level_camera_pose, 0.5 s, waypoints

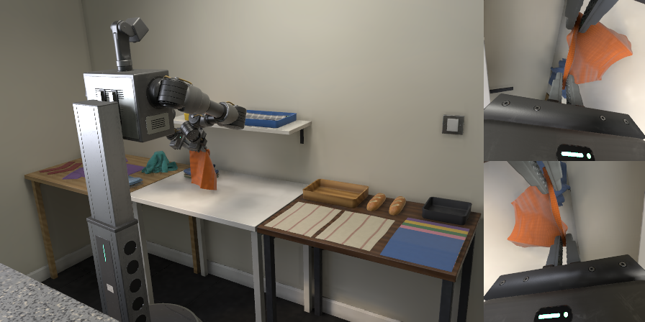R -236 596 2264, 23 66 72, 35 -74 57, 9. L -315 597 2312, 54 66 52, -36 74 -57, 9. Base. Camera 1645, -2 29 96, 100 6 0
R441649816523566572535426557009 L421649828554566552464574443009 B500500500

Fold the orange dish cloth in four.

R440637811508577563547441566005 L420635823547580538453559434005
